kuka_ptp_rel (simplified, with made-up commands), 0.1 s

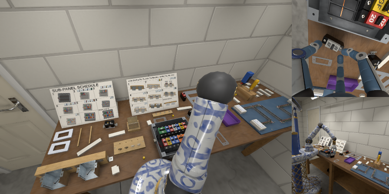R joints 34 29 -22 109 15 45 -51, 332 -343 976, 0 1 -100, 97 -23 0, 40, tips 0 -60 146, 10 6 146, -10 6 147. Torso joints 593. Base. Camera 21 130 1625, 72 -18 -67, -25 -97 0

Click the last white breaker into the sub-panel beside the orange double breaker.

GRIP(39.3)
